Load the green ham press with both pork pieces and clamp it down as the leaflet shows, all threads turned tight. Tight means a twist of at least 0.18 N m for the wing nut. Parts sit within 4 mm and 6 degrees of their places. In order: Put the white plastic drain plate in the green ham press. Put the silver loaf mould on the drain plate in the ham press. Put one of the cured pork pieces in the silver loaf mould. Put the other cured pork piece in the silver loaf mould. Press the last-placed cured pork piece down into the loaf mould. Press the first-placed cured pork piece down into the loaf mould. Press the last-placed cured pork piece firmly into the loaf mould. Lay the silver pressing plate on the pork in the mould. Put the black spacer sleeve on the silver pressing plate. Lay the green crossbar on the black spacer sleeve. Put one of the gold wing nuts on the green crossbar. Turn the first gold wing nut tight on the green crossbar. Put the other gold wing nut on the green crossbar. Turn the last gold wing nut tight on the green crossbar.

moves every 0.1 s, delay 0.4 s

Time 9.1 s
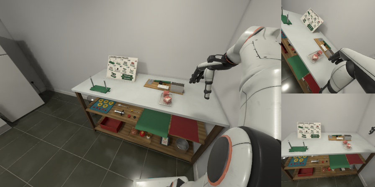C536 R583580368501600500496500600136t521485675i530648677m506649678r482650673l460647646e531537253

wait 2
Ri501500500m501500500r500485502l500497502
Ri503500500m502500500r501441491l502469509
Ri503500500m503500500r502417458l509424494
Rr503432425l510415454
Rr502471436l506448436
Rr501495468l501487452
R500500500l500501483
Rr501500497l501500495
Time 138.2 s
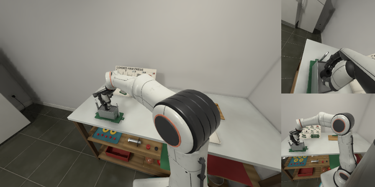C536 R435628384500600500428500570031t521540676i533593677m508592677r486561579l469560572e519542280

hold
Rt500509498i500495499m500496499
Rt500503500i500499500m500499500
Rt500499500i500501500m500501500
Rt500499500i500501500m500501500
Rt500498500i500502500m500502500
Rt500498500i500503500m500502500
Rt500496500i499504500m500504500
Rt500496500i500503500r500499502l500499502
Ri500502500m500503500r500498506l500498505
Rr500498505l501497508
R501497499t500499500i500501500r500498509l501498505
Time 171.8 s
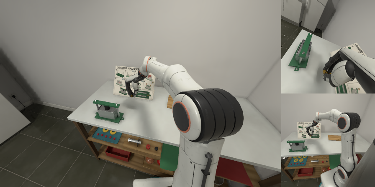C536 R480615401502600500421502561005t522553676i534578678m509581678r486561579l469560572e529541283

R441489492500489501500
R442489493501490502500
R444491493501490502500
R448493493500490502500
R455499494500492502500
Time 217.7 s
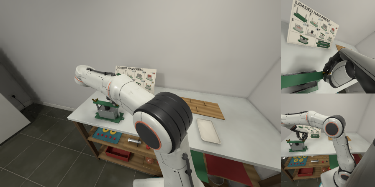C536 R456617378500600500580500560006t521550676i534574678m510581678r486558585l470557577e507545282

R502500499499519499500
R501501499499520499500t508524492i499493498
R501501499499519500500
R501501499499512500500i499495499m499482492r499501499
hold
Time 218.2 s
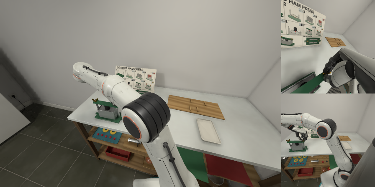C536 R456617378499600501596500529006t518550676i533573677m510583679r486559581l469559573e500551290

Rt510524492i499497499m498481491
hold
R501499499500500500500
Rt511524492i499497498m498480490
hold
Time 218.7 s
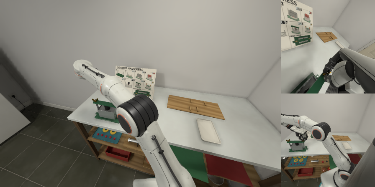C536 R456617378500600500600500505005t517551676i533571677m510585680r485561579l469559572e495558297

hold
Rt512523492m498479490
Rt506512496i500499499m499489495
Rt499500500i500500501m500499500
Rt500499500i500501500m500501500
Rt500499500i500502500m500501500
Rt501498500i500503500m500502500
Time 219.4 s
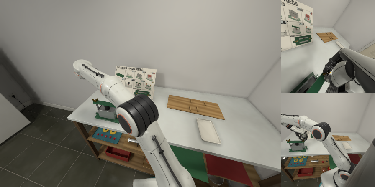C536 R456617378500600500600500506005t518552676i533571676m510585680r485561579l469559572e495557297

Rt501498500i500503500m500502499
Rt503491500i500513500m499506498r500498505l501498505
Rt503491500i501516500m499506498l500498504
Rt503495500i501516501m499502499r501496506l501497508
Rt502500501i500507502r500498507l501499505
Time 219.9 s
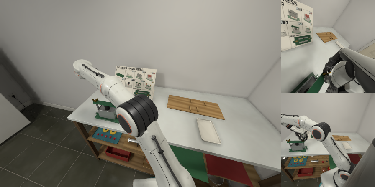C536 R456617378500600500600500505011t517548676i533574677m510588680r485561579l469559572e495558297

R501496499i500502501m500498500r500499506l501500504
R501489499r500501505l501500502
R501481498500498500500t500494500i500506500m500506500r500500503l500500502
R502474496500494500500t500488500i500512500m500511500r500500503l500500502
R502470492500489500500t500485500i500514500m500514500l500500502
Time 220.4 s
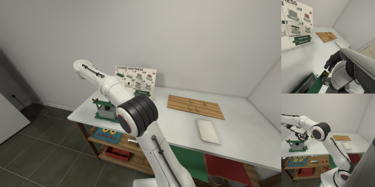C536 R456617378500600500600500505029t521541677i533592678m509592678r486557589l469556580e495558297

R502471488500483500500
R502475485500478500500l501499501
R502478484500474501500
R502480484501474501500
R502482485501477500500
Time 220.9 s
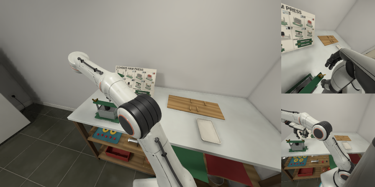C536 R456605376500600500599500517055t521528677i534604678m509605678r486557594l469556584e496555294

R502486488501482500500
R501491491500487500500
R501495495500493501500
hold
hold
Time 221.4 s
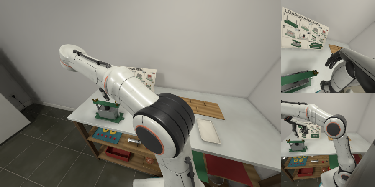C536 R456594369500600500581500558060t521526677i534607678m509607678r486557594l470555584e509544279

hold
hold
hold
hold
hold
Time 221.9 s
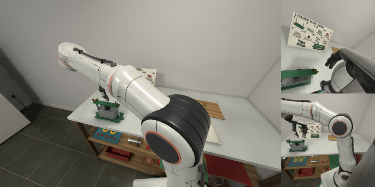C536 R456593367500600500576500565060t521526677i534607678m509607678r486557594l470555584e513542275

hold
hold
hold
hold
hold
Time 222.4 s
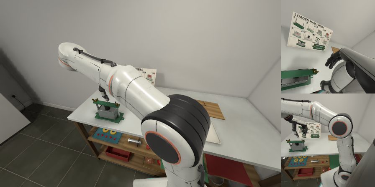C536 R456593367500600500576500565060t521526677i534607678m509607678r486557594l470555584e513542275

done
